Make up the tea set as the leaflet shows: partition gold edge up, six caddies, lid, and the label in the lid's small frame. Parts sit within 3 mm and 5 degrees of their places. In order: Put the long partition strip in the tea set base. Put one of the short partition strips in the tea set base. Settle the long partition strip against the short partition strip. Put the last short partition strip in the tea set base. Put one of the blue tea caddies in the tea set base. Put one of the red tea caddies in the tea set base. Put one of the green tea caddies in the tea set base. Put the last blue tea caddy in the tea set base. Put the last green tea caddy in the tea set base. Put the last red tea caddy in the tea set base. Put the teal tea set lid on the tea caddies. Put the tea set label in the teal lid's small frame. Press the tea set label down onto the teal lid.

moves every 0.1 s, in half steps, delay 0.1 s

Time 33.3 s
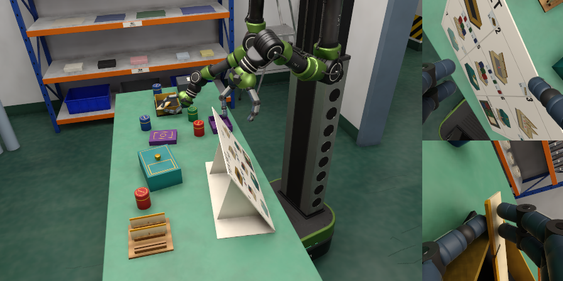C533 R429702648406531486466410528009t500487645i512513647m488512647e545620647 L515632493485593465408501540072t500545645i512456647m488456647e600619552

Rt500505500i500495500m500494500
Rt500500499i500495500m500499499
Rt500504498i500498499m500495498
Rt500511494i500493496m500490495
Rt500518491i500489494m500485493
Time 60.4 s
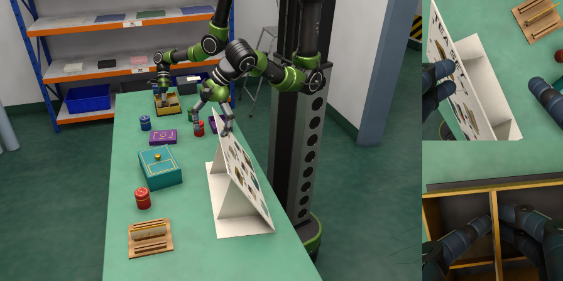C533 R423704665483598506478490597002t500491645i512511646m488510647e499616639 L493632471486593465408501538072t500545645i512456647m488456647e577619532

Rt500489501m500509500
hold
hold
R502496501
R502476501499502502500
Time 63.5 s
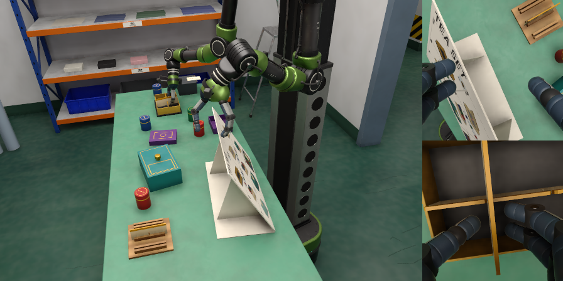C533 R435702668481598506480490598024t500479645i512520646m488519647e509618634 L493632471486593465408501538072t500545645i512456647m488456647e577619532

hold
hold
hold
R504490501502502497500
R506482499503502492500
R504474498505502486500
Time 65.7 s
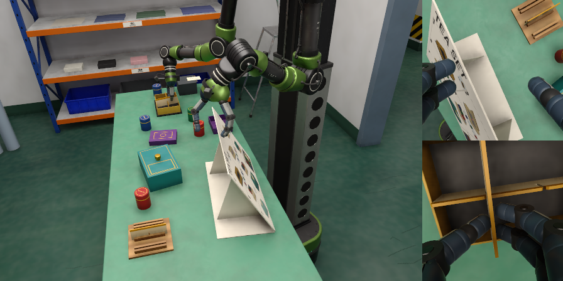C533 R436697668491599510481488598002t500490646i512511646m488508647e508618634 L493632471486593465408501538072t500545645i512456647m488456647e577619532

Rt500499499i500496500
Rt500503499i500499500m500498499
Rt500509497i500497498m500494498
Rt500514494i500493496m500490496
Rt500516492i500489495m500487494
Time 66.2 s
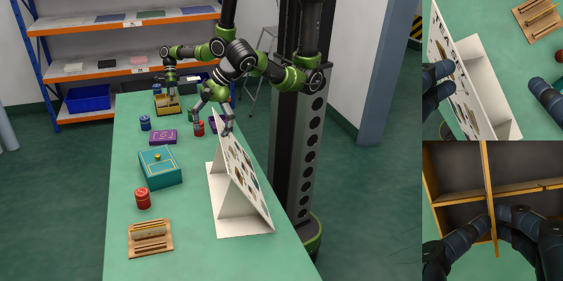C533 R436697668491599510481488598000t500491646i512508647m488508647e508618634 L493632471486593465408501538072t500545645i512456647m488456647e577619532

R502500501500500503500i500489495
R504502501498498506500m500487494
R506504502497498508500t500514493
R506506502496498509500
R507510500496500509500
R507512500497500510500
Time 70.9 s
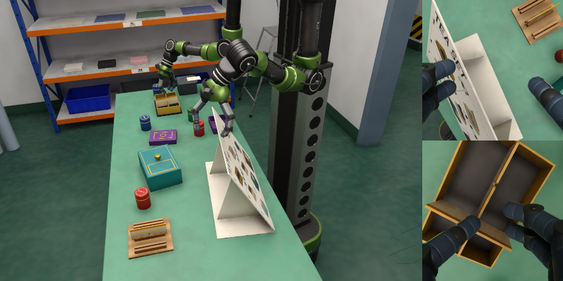C533 R431689674495598518571490570023t500479645i512519646m488519646e516619629 L493632471486593465408501538072t500545645i512456647m488456647e577619532

R492500511500548500500
R492500511500548500500
R491504508499546502500
R491516508500542503500
R494528508502536501500
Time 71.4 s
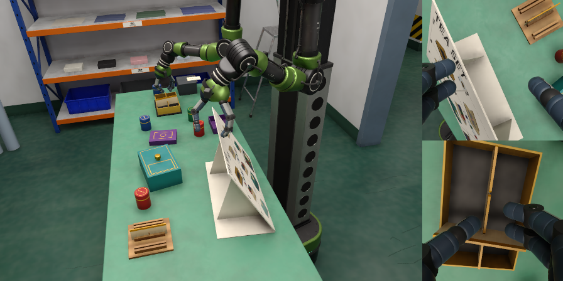C533 R429689677502598519590490542023t500479645i512519646m488519646e516619629 L493632471486593465408501538072t500545645i512456647m488456647e577619532

R496544505502526501500
R499554502500520500500
R501562498500516500500
R503558500500512500500
R503540500502508501500
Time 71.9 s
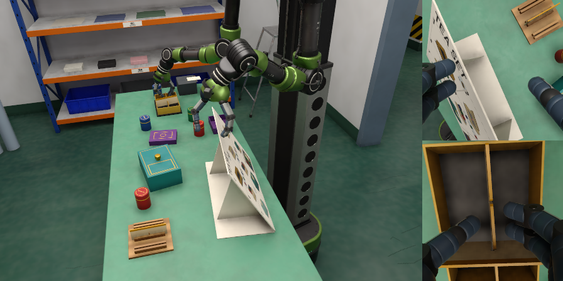C533 R427697677505598518597490524023t500479645i512519646m488519646e514619630 L493632471486593465408501538072t500545645i512456647m488456647e577619532

R503520500
hold
hold
R503500500
hold
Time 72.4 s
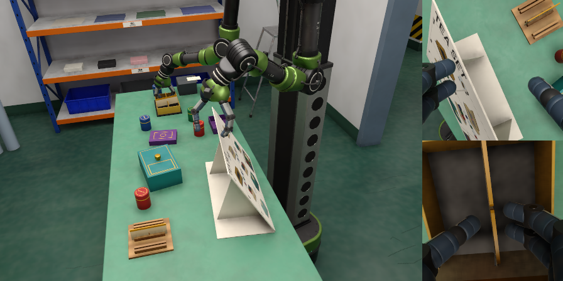C533 R428704677506598518598490520023t500479645i512519646m488519646e513619630 L493632471486593465408501538072t500545645i512456647m488456647e577619532

Rt500504500i500495500m500496500
hold
Rt500504500i500495500m500496500
Rt500504500i500495500m500496500
Rt500504500i500495500m500496500
Rt500504500i500495500m500496500
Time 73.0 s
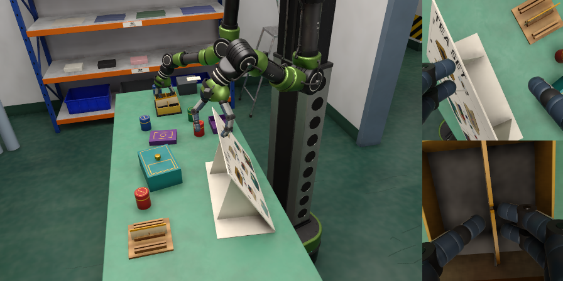C533 R428704677506598518598491520012t500485645i512512647m488514646e513619630 L493632471486593465408501538072t500545645i512456647m488456647e577619532

Rt500504500i500495500m500496500
Rt500504500i500495500m500496500
Rt500504500i500495500m500496500
Rt500502500i500499500m500496500
Rt500499500m500496500
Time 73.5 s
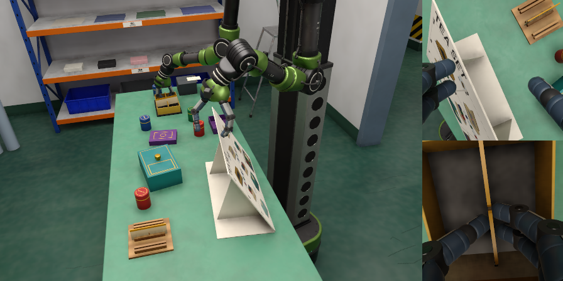C533 R428704677506598518598491520001t500490646i512507647m488508646e513619630 L493632471486593465408501538072t500545645i512456647m488456647e577619532

Rt500503499i500496499m500499500
Rt500509496i500492497m500495498
Rt500515493i500489495m500492496
Rt500515493i500488494m500490495
R500498500i500488494
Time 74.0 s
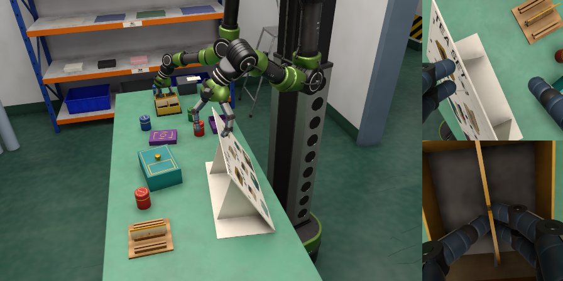C533 R428704677506598518598490520000t500491645i512506647m488507646e513619630 L493632471486593465408501538072t500545645i512456647m488456647e577619532

Rm500490495
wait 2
R503498500500502500500
R503498500500506497500
hold
R503500500500506497500
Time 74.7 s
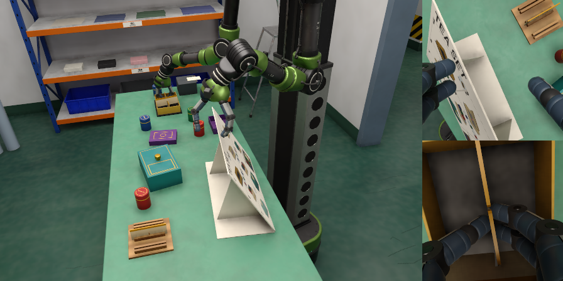C533 R428704677506598518598490519000t500491645i512505647m488507646e512619630 L493632471486593465408501538072t500545645i512456647m488456647e577619532

hold
R502500501501502498500
R502498501
hold
hold
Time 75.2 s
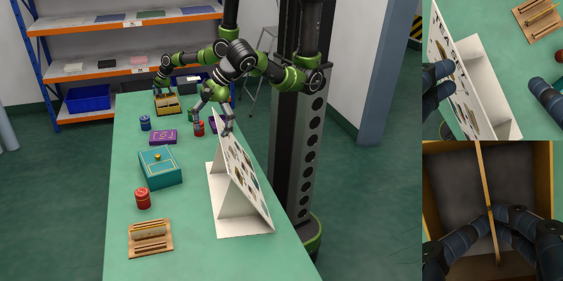C533 R428704677508598518598488516000t500491645i512505647m488507646e512619631 L493632471486593465408501538072t500545645i512456647m488456647e577619532

Rt500510495i500491496m500492496
Rt500503499i500497499m500497499
Rt500499500i500501500m500501500
Rt500498500i500502500m500502500
Rt500497500i500503500m500503500
Rt500496500i500504500m500504500
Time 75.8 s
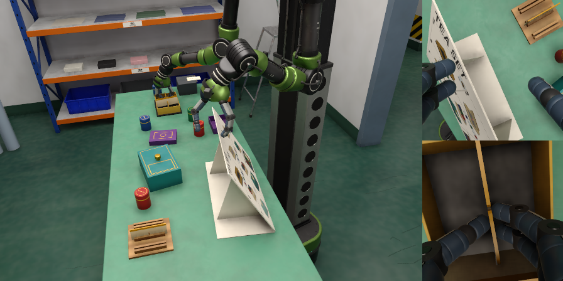C533 R428704677509598519598488516002t500489645i512507647m488509646e512619631 L493632471486593465408501538072t500545645i512456647m488456647e577619532

Rt500490500i500511500m500509500
Rt500493500m500508500
Rm500506500
hold
R503494500t500499500
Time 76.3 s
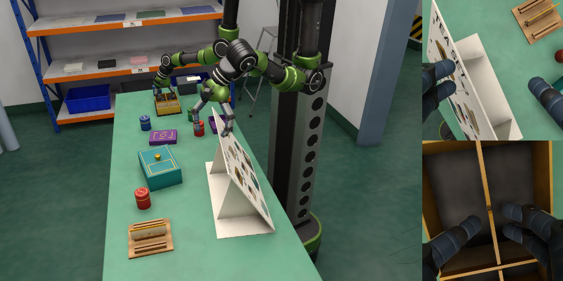C533 R428704678509598519598488516020t500481645i512518647m488517646e512619631 L493632471486593465408501538072t500545645i512456647m488456647e577619532

R503474500499494502500
R504450501500486503500m500501500
R504430501500480503500
R504426501500478503500
R507438498499470502500
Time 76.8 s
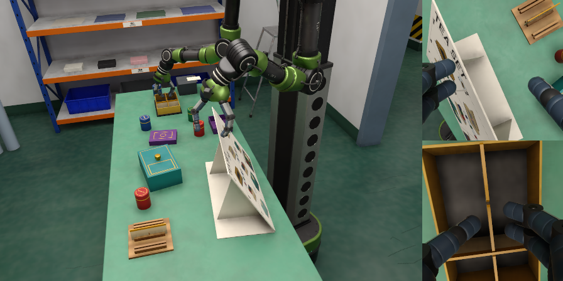C533 R428696678506598519597490523022t500480645i512519647m488519646e514619629 L493632471486593465408501538072t500545645i512456647m488456647e577619532

R509458494497464500500
R512478491498458499500
R512488491498454499500
R512494491500454497500
R514496491497452498500
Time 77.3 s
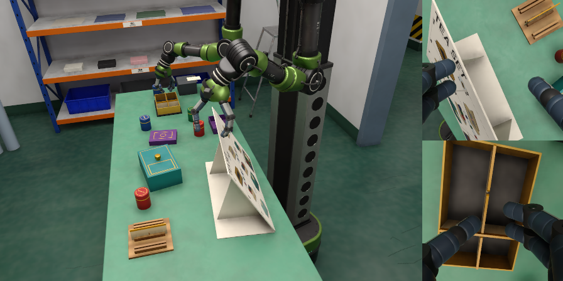C533 R429689676501598519588490546022t500480645i512519647m488519646e516619628 L493632471486593465408501538072t500545645i512456647m488456647e577619532

R514498491497452498500
R514500491497452498500
R513500490500454497500
R513498490500454497500
R514498488500454497500
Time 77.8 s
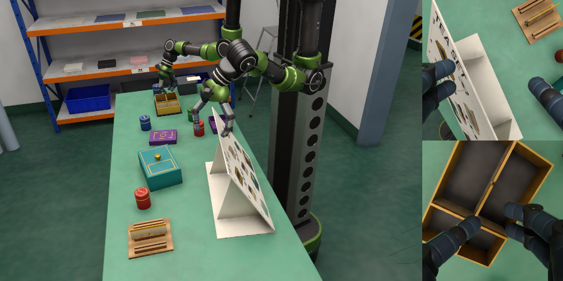C533 R432689674496598518565489575022t500480645i512519647m488519646e516619629 L493632471486593465408501538072t500545645i512456647m488456647e577619532

R516498489497452498500
R516500489497452498500
R514500491497452498500
R513500490498454496500
R513498490498454496500
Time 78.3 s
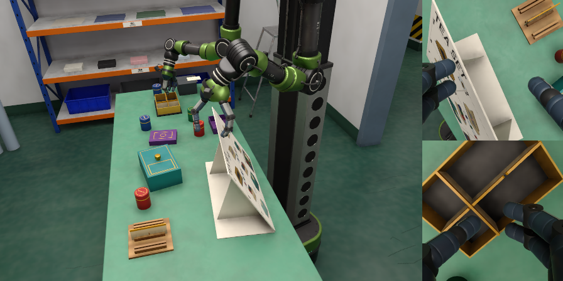C533 R434689672492599515540489591022t500480645i512519647m488519646e515619630 L493632471486593465408501538072t500545645i512456647m488456647e577619532

R513498490498454496500
R513498492498452499500
R513500492498452499500
R512504494497454498500
R510514493498460496500
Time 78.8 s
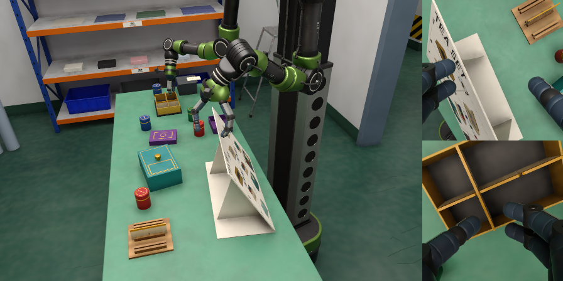C533 R436689670489599511503490599022t500480645i512519647m488519646e512619632 L493632471486593465408501538072t500545645i512456647m488456647e577619532

R508528493500466497500
R506540495500472500500
R505546496500478500500
R504534498500486500500
hold
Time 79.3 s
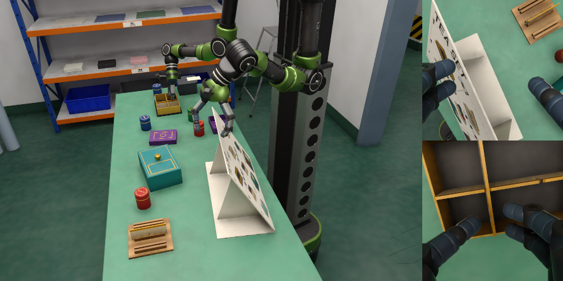C533 R437696669488599507481490598022t500480645i512519647m488519646e510619634 L493632471486593465408501538072t500545645i512456647m488456647e577619532

hold
hold
hold
R497470490501502506500
R491444476504506511500
R478438446505512521500
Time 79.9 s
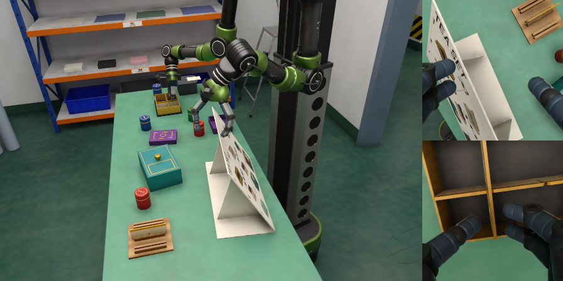C533 R437696668487599508480490598022t500480645i512519647m488519646e509619634 L493632471486593465408501538072t500545645i512456647m488456647e577619532

R466452418507516528500
R454468394503520530500
R449478385498522526500
R445484380493522520500
R444488381489522514500
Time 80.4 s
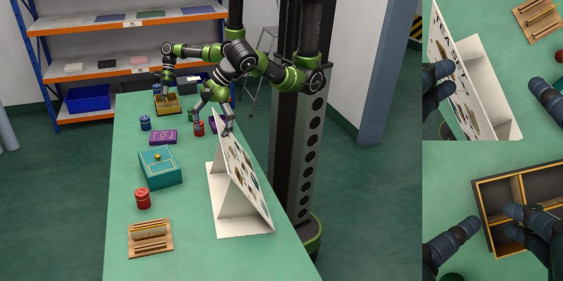C533 R429687652473595513493484599023t500480645i512519647m488519646e520620626 L493632471486593465408501538072t500545645i512456647m488456647e577619532

R442490380487522510500
R442490380488522509500
R442490377487522508500
R443492378488522506500
R442492377489522502500
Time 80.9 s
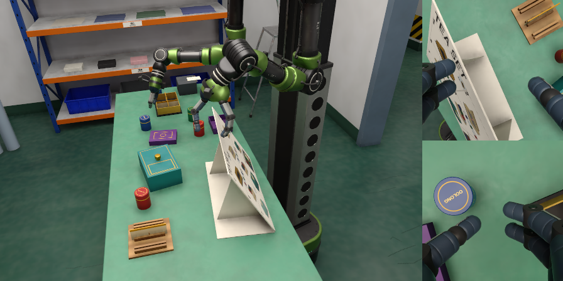C533 R417685628468594512510491599023t500480645i512519647m488519646e521620626 L493632471486593465408501538072t500545645i512456647m488456647e577619532

R441492379491522496500
R441490382494522488500
R445492387497522480500
R451492401499520477500
R461492421502516477500
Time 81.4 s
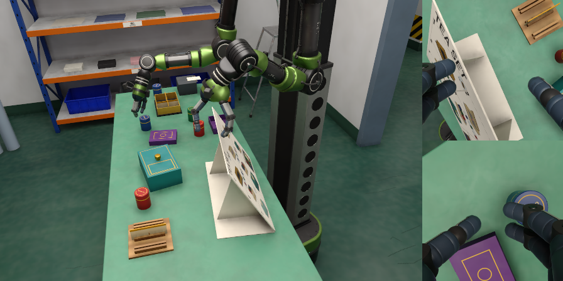C533 R404684604475596512525494597023t500480645i512519647m488519646e508619624 L493632471486593465408501538072t500545645i512456647m488456647e577619532

R477494451
hold
hold
R503496500500500500500
hold
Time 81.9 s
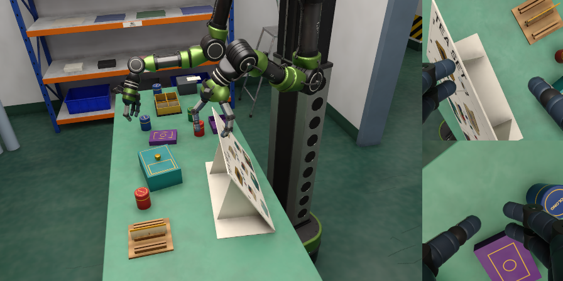C533 R399683593486598515531490595023t500480645i512519647m488519646e496616620 L493632471486593465408501538072t500545645i512456647m488456647e577619532

R500498500
B501502503
B505509510
B511520521
B517530532
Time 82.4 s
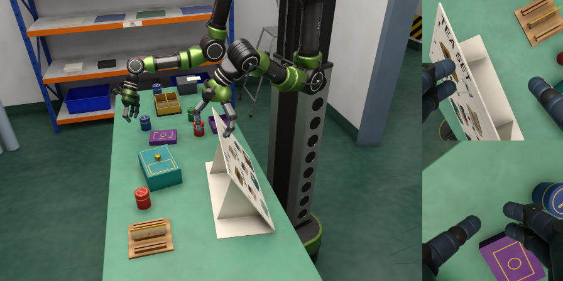C533 R399683590486598514530491595023t500480645i512519647m488519646e496616618 L495632469487592464407501537072t500545645i512456647m488456647e578619531

B522539543
B526547551
B529554557
B530558561
B531560564
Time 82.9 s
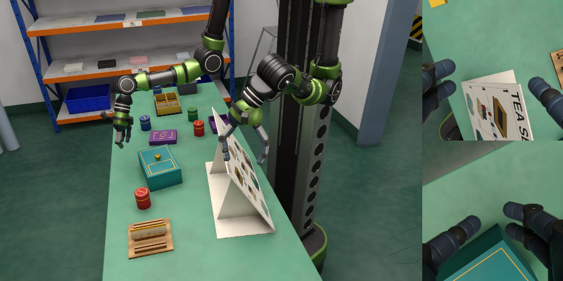C533 R402684531484598512512490599023t500480645i512519647m488519646e492616582 L518632429493593463402501519072t500545645i512456647m488456647e587619509

B530559564
B529557562
B527553557
B525547551
B522539543
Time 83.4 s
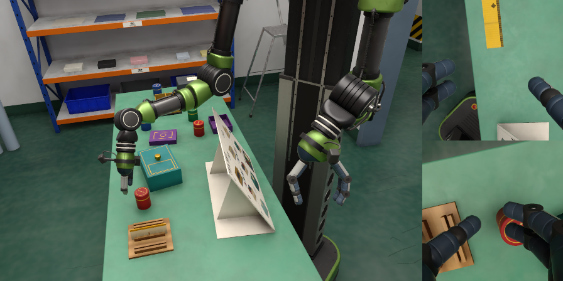C533 R421683463481598508490490599023t500480645i512519647m488519646e498616532 L557632390502593463400500497072t500545645i512456647m488456647e607619483

B517530533
B511520522
B505509510
hold
hold
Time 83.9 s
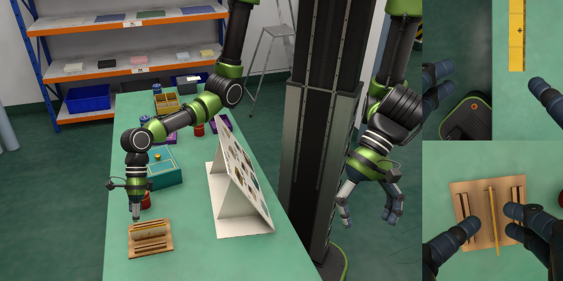C533 R433683437480598506481490598023t500480645i512519647m488519646e504616509 L575632376505593463401500488072t500545645i512456647m488456647e618619472

hold
hold
hold
hold
hold
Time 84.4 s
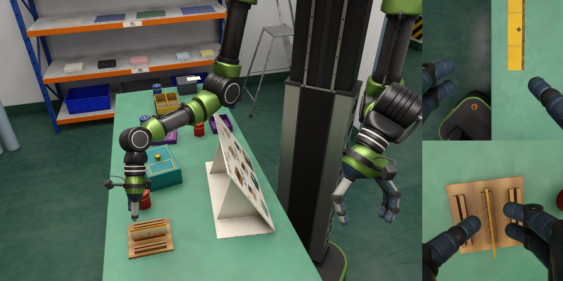C533 R432683438481598506481490598023t500480645i512519647m488519646e504616509 L574632377505593462401501488072t500545645i512456647m488456647e618619472

hold
hold
hold
hold
hold
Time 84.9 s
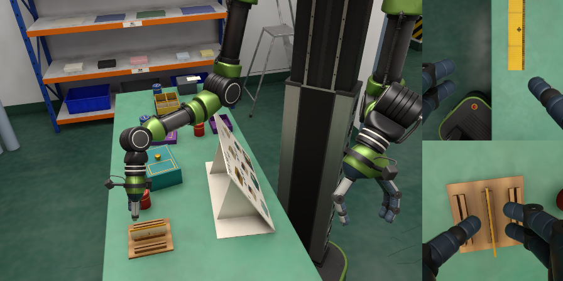C533 R432683438481598506481490598023t500480645i512519647m488519646e504616509 L574632377505593462401501488072t500545645i512456647m488456647e618619472

R504524501
R506548502
R508568503
R506570502
R505564504500498500500
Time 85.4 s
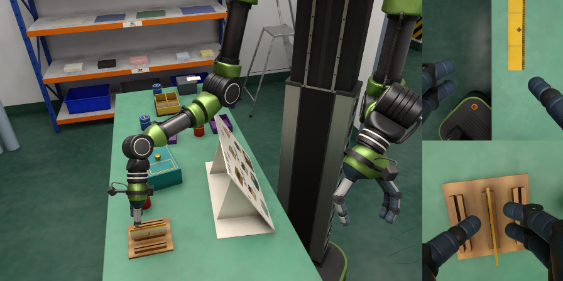C533 R433689438481598506481490598023t500480645i512519647m488519646e503616509 L574632377505593463401501488072t500545645i512456647m488456647e618619472

R503556502
R503550502
R502544501
R502530501
hold
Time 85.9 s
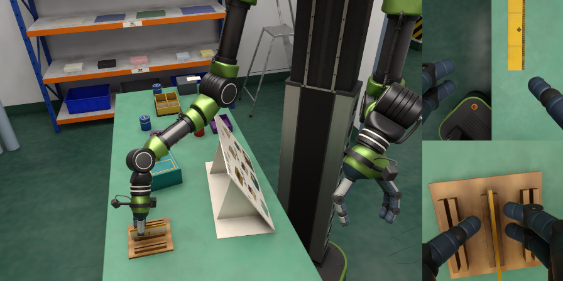C533 R433702438481598506481490598023t500480645i512519647m488519646e501615506 L574632377505593463401501488072t500545645i512456647m488456647e618619472

hold
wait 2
Rt500504500i500494499m500496500
hold
R502498501t500504500m500496500
Rt500504500i500495500m500495500
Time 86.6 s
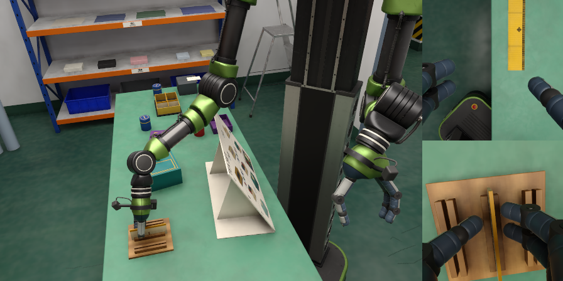C533 R433704438481598506481490598017t500482645i512515646m488517646e500615506 L574632377505593463401501488072t500545645i512456647m488456647e618619472

Rt500504500
Rt500504500i500496500m500495500
Rt500504500i500495500m500495500
Rt500504500i500495500m500495500
Rt500504500i500495500m500495500
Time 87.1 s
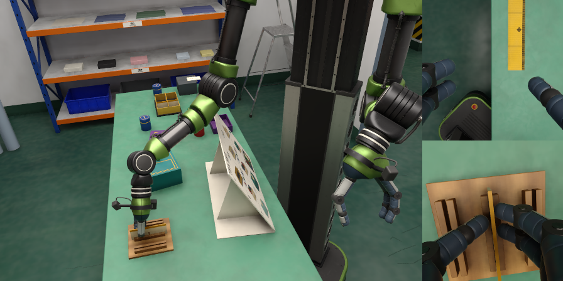C533 R433704438481598506481490598005t500488645i512509646m488510647e500615506 L574632377505593463401501488072t500545645i512456647m488456647e618619472

Rt500499500i500499500m500495500
Rt500504498i500496498m500497498
Rt500510495i500492496m500494496
Rt500515493i500489495m500491495
Ri500490495
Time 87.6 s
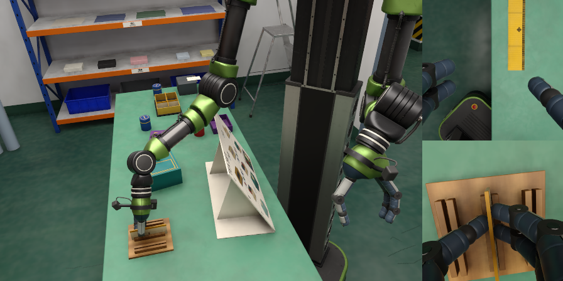C533 R433704438481598506481490598000t500490645i512506646m488507646e500615506 L574632377505593463401501488072t500545645i512456647m488456647e618619472

R502484501
R503458500
R519436494500490500500
R544426485500470500500
R571430475500452500500
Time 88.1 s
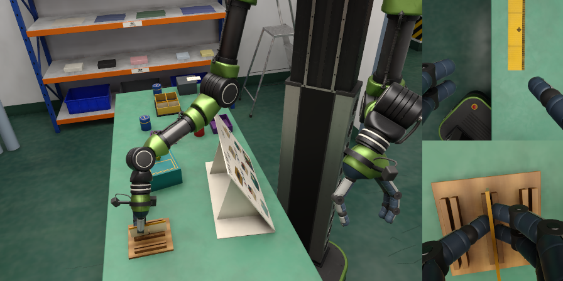C533 R434699438481598506480490597000t500491644i512506646m488507646e502615507 L574632377505593463401501488072t500545645i512456647m488456647e618619472

R589438467500438500500
R597446463500432500500
R599450461500430500500
R599454461501430498500
R597454463501430498500
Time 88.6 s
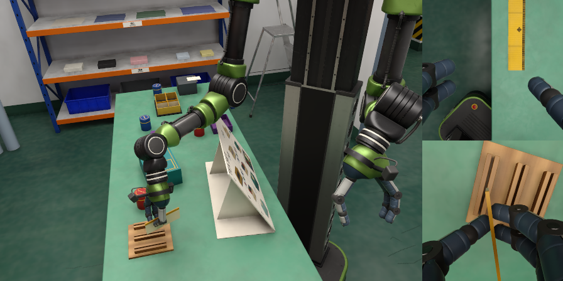C533 R448687432479598499447490584000t500491644i512506646m488507646e509617511 L574632377505593463401501488072t500545645i512456647m488456647e618619472

R588458466501436498500
R576464472500446497500
R555474479500460497500
R531484488
hold
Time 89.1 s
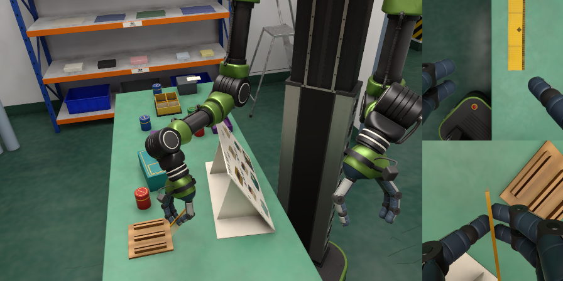C533 R467679424482598490416490553000t500491644i512506646m488507646e511617510 L574632377505593463401501488072t500545645i512456647m488456647e618619472

hold
R502498501
hold
B500499499
B497495492
B491486480
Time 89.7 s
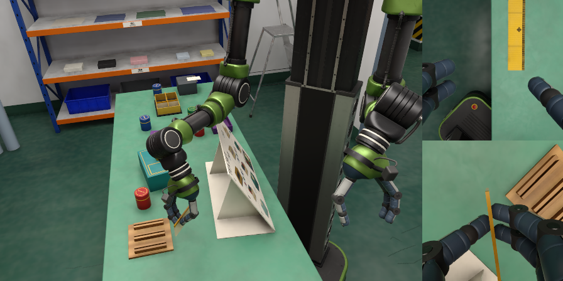C533 R469677423483598489412490547000t500491644i512506646m488507646e511617509 L574632377505593463401501488072t500545645i512456647m488456647e618619472

B484476465
B478466451
B472459440
B468454432
B466451427
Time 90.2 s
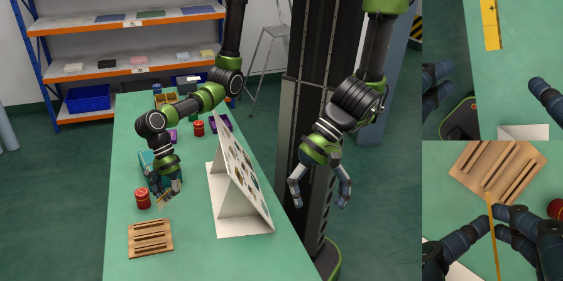C533 R451677454482598492420490559000t500491644i512506646m488507646e505617534 L549632394499593463400500503072t500545645i512456647m488456647e606619482

B466450426
B466452428
B468455432
B472460440
B478467451
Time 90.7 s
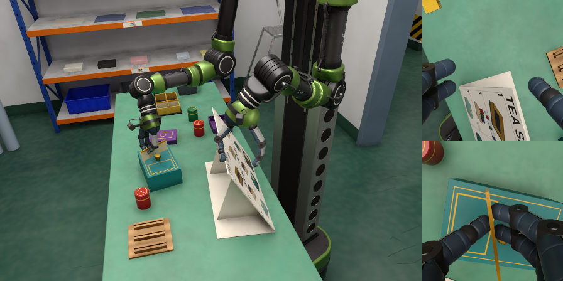C533 R432678514481598496436491576000t500491644i512506646m488507646e504617582 L512632432491593463403501526072t500545645i512456647m488456647e587619506

B484476464
R502500494502500501500 B491486478
B497493490
B500491489
B501481477
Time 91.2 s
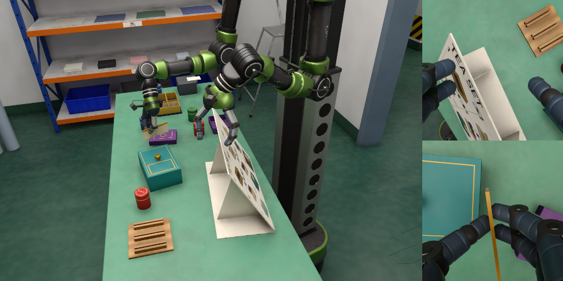C533 R427677551480598498447491584000t500491644i512506646m488507646e507617603 L495632458486592465408501540072t500545645i512456647m488456647e580619517

B500468461
B498456448
R497500520 B496447438
B496442431
B496439426
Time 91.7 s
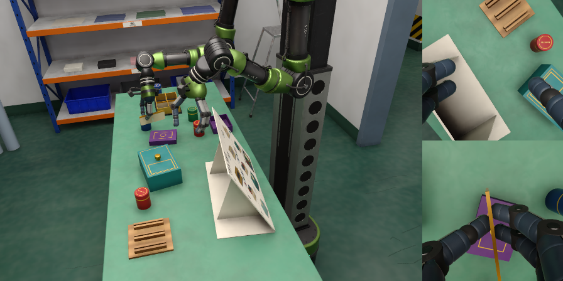C533 R419678580480598502458490590000t500491644i512506646m488507646e505617629 L475632480481593468414500551072t500545645i512456647m488456647e565619533

B496439425
B496441428
B496446434
Rt500512494i500489495 B497453443
B498462454
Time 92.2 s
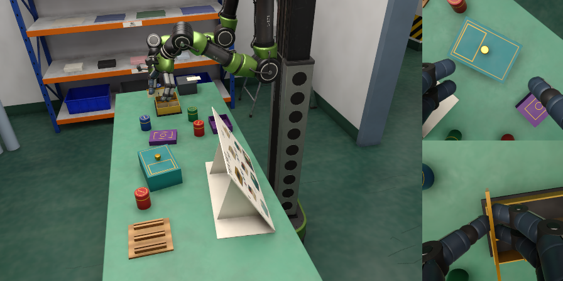C533 R417678656481598507486490599000t500491644i512506646m488507646e512617672 L442632544473593474432501573072t500545645i512456647m488456647e544619564

B499473467
B500485482
hold
hold
hold
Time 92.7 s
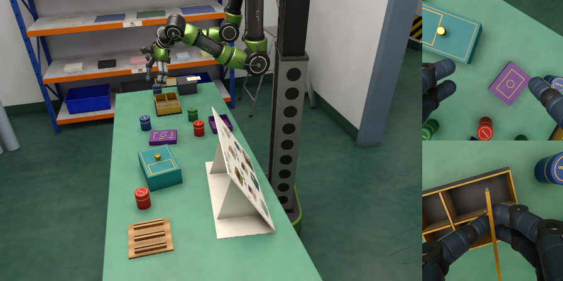C533 R422677683482598508496491599000t500491644i512506646m488507646e517617689 L435632569470592476440501580072t500545645i512456647m488456647e538619578

hold
hold
hold
hold
hold
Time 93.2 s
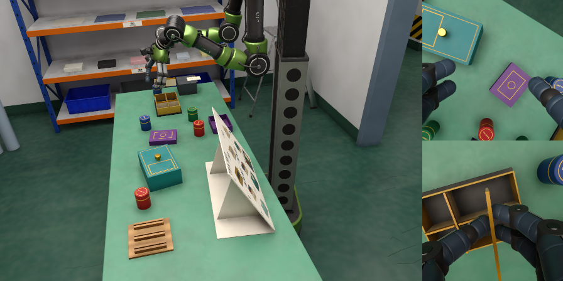C533 R422677682482598509496490599000t500491644i512506646m488507646e517617689 L435632568470593477440501580072t500545645i512456647m488456647e538619578

hold
hold
hold
hold
hold
